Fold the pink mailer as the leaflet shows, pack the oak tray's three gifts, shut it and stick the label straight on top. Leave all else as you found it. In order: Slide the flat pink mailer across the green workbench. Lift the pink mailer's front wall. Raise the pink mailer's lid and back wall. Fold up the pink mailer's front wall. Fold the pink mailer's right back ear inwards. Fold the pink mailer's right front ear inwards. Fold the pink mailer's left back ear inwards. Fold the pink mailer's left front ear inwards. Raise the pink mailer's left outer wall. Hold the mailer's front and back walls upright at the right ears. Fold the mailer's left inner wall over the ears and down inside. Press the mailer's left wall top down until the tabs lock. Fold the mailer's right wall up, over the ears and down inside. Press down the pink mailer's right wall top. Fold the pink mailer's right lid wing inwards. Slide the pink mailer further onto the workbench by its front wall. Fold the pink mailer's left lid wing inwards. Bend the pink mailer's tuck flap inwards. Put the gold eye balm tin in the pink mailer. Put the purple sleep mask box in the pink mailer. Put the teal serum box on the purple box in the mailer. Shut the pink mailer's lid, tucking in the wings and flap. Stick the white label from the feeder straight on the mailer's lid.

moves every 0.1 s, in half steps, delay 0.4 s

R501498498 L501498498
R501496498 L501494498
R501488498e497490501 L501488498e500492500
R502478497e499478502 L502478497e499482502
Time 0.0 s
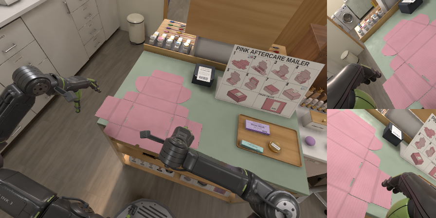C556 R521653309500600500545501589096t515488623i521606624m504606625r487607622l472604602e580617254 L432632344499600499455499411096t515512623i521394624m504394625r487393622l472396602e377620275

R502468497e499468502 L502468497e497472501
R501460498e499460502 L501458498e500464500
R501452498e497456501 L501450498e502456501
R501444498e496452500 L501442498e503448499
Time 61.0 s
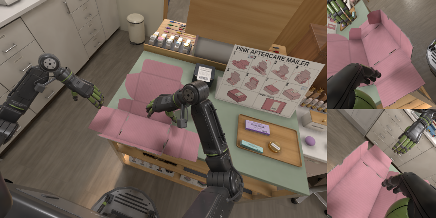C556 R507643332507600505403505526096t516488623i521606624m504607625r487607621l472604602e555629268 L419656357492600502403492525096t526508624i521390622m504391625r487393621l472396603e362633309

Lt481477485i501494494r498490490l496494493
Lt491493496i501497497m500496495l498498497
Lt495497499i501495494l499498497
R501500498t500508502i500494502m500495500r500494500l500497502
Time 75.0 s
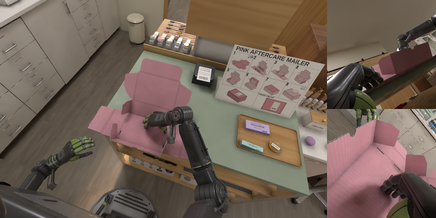C556 R500678335502600508403500525078t515500624i521594625m504593625r487594621l473595607e548644261 L424695315581540543465592481073t515497624i521409625m504409626r488409621l472407608e377662230

L534500533e515510521
Ri501501500m501500499 Le505502508
hold
hold
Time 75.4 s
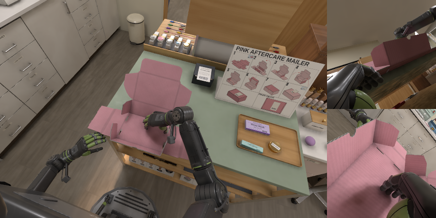C556 R500678335502600508403500525078t515500624i521594625m504594626r487594621l473595607e548644261 L435698325581540543464591481073t515497624i521409625m504409626r488409621l472407608e383666238

Ri501501501
Rt499501501m499500501 Lm500499499
hold
L498500503
Rt500499500 Lm500499500
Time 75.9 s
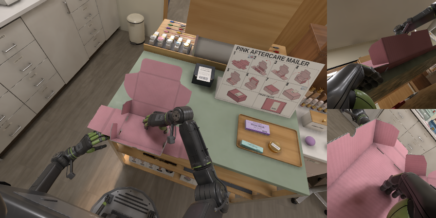C556 R500678335502600508403500525078t515500624i521593626m504594625r487594621l473595607e548643261 L436698326580541543464591481072t515497624i521409625m504410625r488409621l472407608e383666239

Rt500506500i500498500m500498499
Rt501514500i500494500m500496499
Rt501520500i500490501m500495500
Rt501516500i500491501m500497500 L500490504498502499500
Rt501508500i500494501m500500501 L500468507498506499500
Rt501500500i500496500m500502500 L500454512500512500500
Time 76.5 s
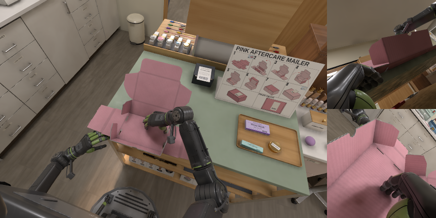C556 R500678335502600508403500525077t515501625i521594625m504592625r487594621l473595607e548643261 L436698326580541543464591481073t515497624i521409625m504409625r488409621l472407608e383666239

Rt501497500i501497500m500502500 L502450515500516500500m499499501
Rt501496500i501499501m500502500 L504450519500520500500
Rt501495500 L504448524499526502500m499498500e456492551
Rt501495500i501500501m500502500 L496440528498532506500m500498500
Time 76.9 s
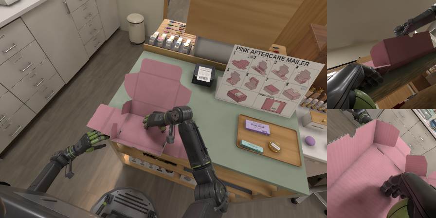C556 R500678335503600507403501525066t514510625i520592625m504589625r487594621l473595607e548643261 L436693326582541541464591481072t515497624i521409625m504410625r488409621l472407608e380666240

Rt500496500 L479432534497534512500
Rt500495500i501501500 L468426536498536515500m500497500
L465422537498536518500
L479424537499538521500m500498499
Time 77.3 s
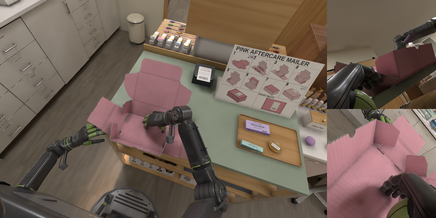C556 R500678335502600508403501525069t515507625i520592625m504592625r487594621l473595607e548643261 L436683329587542526460591488072t515497624i521410625m503410626r488409621l472407608e372664250

L501428536499540523500
L529438533502538523500
Rt501498500 L553448524503532521500e514466598
L571462514502524515500e526478575
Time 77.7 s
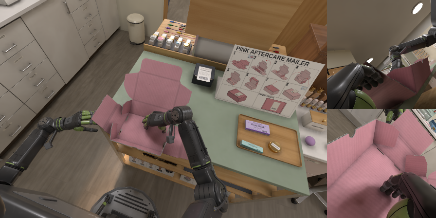C556 R500678335503600507403501525072t514505625i521591625m504593625r487594621l473595607e548643261 L430667336585552502448585499073t515497624i521410625m504409626r488409621l472407608e360656270

L578474500501514510500m501500500
L580484489501506506500m500501500
L578496485
L534502495
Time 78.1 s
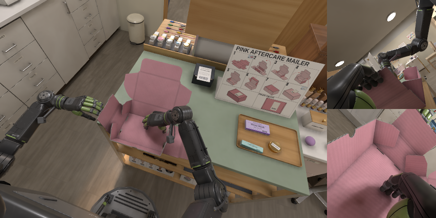C556 R500678335502600507403501525073t515504625i521592625m504593625r487594621l473595607e548643261 L436655341574565482437576516073t515497624i521410625m504408625r488409621l472407608e362649290

L458504514499496497500
L406514528498492496500i500499500
L394530533497490493500
L406544533496488491500
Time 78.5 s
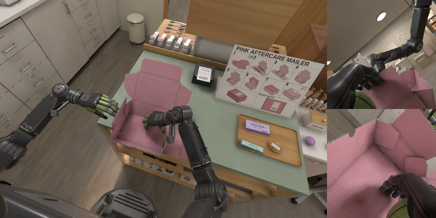C556 R500678335502600507403501525073t515504625i521592625m504593625r487594621l473595607e548643261 L452653338570568479435573520073t515497624i521410625m504409625r488409621l472407608e368651294

L419556531497488489500
L443548523500492493500
L474526512
L495506504500500500500
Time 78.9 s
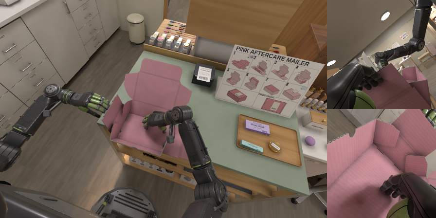C556 R500678335503600507403501525074t515503625i521592625m504593625r487594621l473595607e548643261 L434657344574565482437576515073t515497624i521409625m504409625r488409621l472407608e362649290

hold
hold
hold
hold
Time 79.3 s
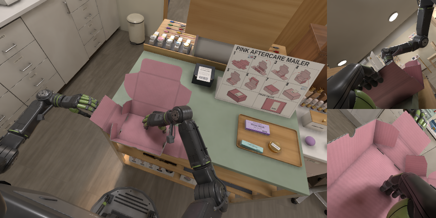C556 R500678335502600507403501525074t515503625i521592625m504593625r487594621l473595607e548643261 L424665348578561485440579511073t515497624i521409625m504409625r488409621l472407608e362650289

L504500500
hold
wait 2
R507502493494502491500 L483478508501502510500e477478509
R509472489493506493500 L467454515505504522500
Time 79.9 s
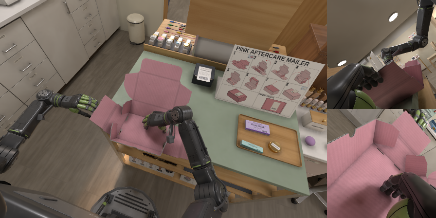C556 R500678335502600507403501525074t515503625i521592625m504593625r487594621l473595607e548643261 L424665348578561485440579511073t515497624i521409625m504409625r488409621l472407608e362650289

R513436487491516499500t500498499i501500500 L470428514508508536500
R518412478487526506500m500501500 L487418506511510547500
R526406469480538513500 L514416497514508553500
R533410466476546520500 L540426492516508557500
R535426475477550526500 L564440488515506555500
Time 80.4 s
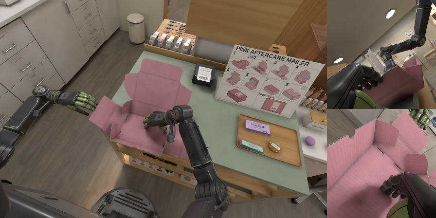C556 R501674335504600503404503528076t515502625i521593625m504593625r487594621l473595607e550642261 L419659351570570485432572514073t515497624i521409625m504409625r488409621l472407608e356642293

R534444484477550528500 L581454485514504549500
R531464491478550531500 L599472482514502537500
R531478496480550532500 L612488480513502527500
R532486499481550533500 L621500477512502519500
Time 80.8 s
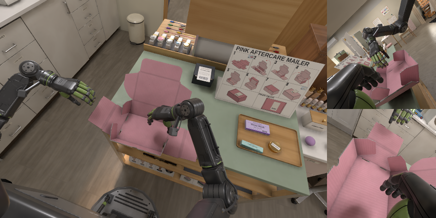C556 R506655328492599489416499555078t515500624i521594625m504594625r487594621l473595607e556638258 L423644350536593490411537525073t515497624i521409625m504409625r488409621l472407608e354630304

R533486500481550533500 L625506475511502516500
R532488499483550534500 L620514474512502515500
R529488499483550534500 L612524476511502512500
R519492500485548535500 L594548479507502507500
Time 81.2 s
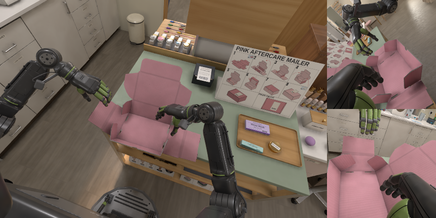C556 R512648327464592483443493582078t515500624i521594625m504594625r487594621l473595607e559641250 L443640348509600499405509529073t515497624i521409625m504409625r488409621l472407608e369627316

R506498502488546537500 L572574484504502505500
R487506506495542542500 L545598488502500501500
R470512510500540545500e443558455 L524610492
R462516512502538549500 L506606494501500498500
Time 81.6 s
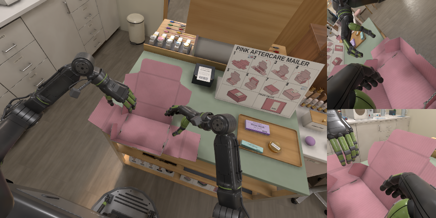C556 R518645328437577490479496598078t515500624i521594625m504594625r487594621l473595607e559645241 L468644343499600507405497531073t515497624i521409625m504409625r488409621l472407608e388629322

R462516512506534546500 L499590497
R474510507505522529500 L497570498
L498550499
L498526499
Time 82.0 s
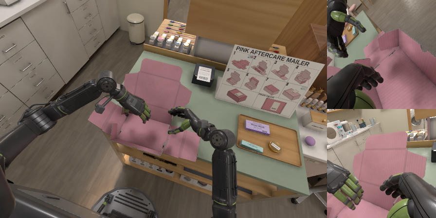C556 R514646330416553511512498599078t515500624i521594625m504594625r487594621l473595607e549656231 L477665341497600507405495531073t515497624i521409625m504409625r488409621l472407608e392637317

hold
hold
hold
L496518500
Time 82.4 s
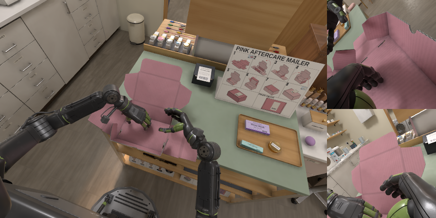C556 R509647332410537524525499597078t515500624i521594625m504594625r487594621l473595607e542660227 L478677341499600508405497531072t515497624i521411625m504409625r488409621l472407608e391641314

R500498500 Li500497500
R499498502
hold
Li500496500
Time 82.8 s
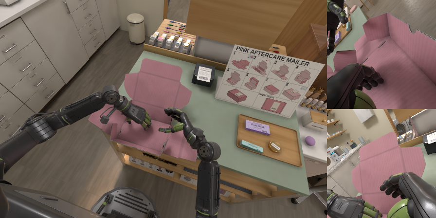C556 R509647332410537524525499597078t515500624i521594625m504594625r487594621l473595607e542660227 L478677341500600507405498532072t515497624i521411625m504409625r488409621l472407608e391641314

R502500501
hold
Rt500499500i500502500
Rt500490499i500511497m500506499r500503500l500501500 Li499496501
Rt500477494i500523491m500519494r500513497l499507497 Li499495501
Rt500470487i500530485m500529488r500521493l498518490
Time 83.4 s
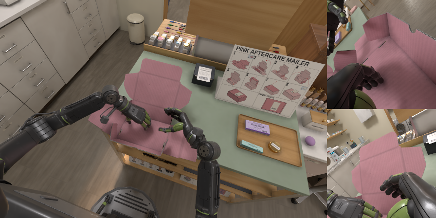C556 R509648333410537524525499597078t515500624i521594625m504594625r487594621l473595607e542660228 L478677341501600507405498532072t515497624i521410625m504409625r488409621l472407608e391641314

Rt501475484i500521488m500528485r500529486l497525482
Rt498487489i500513491r501520489l498522481
Rt500495493m501508494r501512493 Li500494499
Rr500506495l499506493
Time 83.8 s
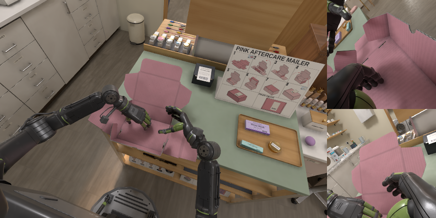C556 R509647333410537524525499597096t515478619i521617616m503613619r487607618l472602604e542660228 L477677341501600507405498532072t515497624i521411626m504409625r488409621l472407608e391641314

Rt501499499l499503496
R500510500
R498528499499498502500 Li499494499
R498538499497498501500
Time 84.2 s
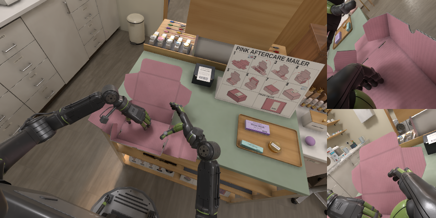C556 R509648333410537524525499597096t515464606i521629608m504630608r488629606l470623586e542660228 L477677341501600507405498532072t515497624i521410626m504409625r488409621l472407608e391641314

R498534499497500501500
R499526497497500501500
R499518494496498502500
R498512492 Li500494499
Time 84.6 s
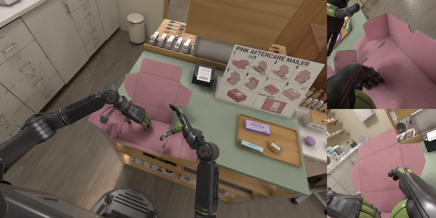C556 R509652333410537523524500597096t515464607i521630607m504630608r487630604l470623586e541661227 L477677341501600507405498532073t515497624i521410625m504409625r488409621l472407608e391641314

R496506491497500501500
R496502488r499500501
R497500486
R497500486500498500500 Li499494500
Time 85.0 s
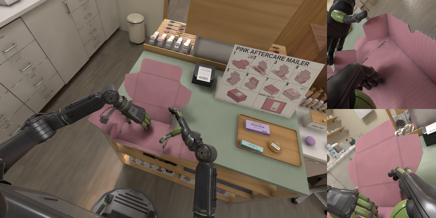C556 R508657332409536521524502597096t515464607i521630607m504630608r488631604l470623586e540662225 L477677341501600507405498532073t515497624i521410625m504409625r488409621l472407608e391641314

R496502488r497498502
R496502488r497497502
R497500486
R497502486r496497502 Li500494500
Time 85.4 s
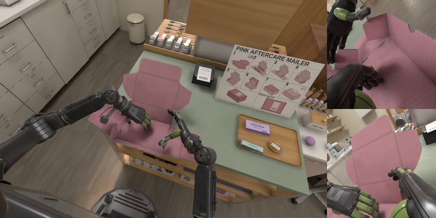C556 R507657329409537521523502597096t515464607i521630607m504630608r489633603l470623586e540662223 L477677341500600507405498532073t515497624i521409625m504409625r488409621l472407608e391641314

R497502486497498501500
R497502486r496498502
R497502489498498503500
R498504492r496498502
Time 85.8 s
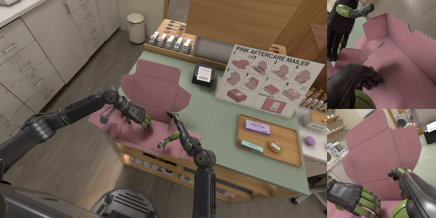C556 R506657326409537521523501597096t515464607i521630607m504630608r489631604l470623586e540662220 L477677341500600507405498532073t515497624i521409625m504409625r488409621l472407608e391641314

Li500493500
hold
R500502500
hold
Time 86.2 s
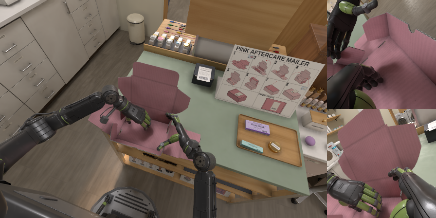C556 R505657324409536520522501598096t515464607i521630607m504630608r488631605l470623586e540662218 L477677341500600507405498532073t515497624i521410625m504409625r488409621l472407608e391641314

Rr496499500 L499502497
L498474499
L498440499
Rr495500500 L494412498i500503500
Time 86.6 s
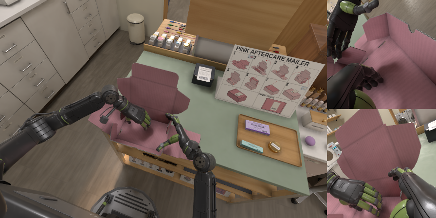C556 R505657324409536520522501598096t515464607i521630607m504630608r488630605l470623586e540662218 L477677341501600507405498532073t515497624i521409626m504409625r488409621l472407608e391641314

R499500497497500501500 L482402498i500506500
L474396500500500500500
Rr495500501 L458402502497500498500i500503500
Rr496500501 L439422507494500494500
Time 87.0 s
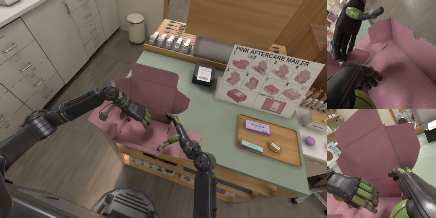C556 R506657324409536520522501598096t515464607i521630607m504630608r488630605l470623585e540662218 L477667341498600508405495531076t515497624i521404625m504409625r488409621l472407608e391637317

L417444512492498490500
L398464516491498487500
L385480517490498486500
L380486519488498485500
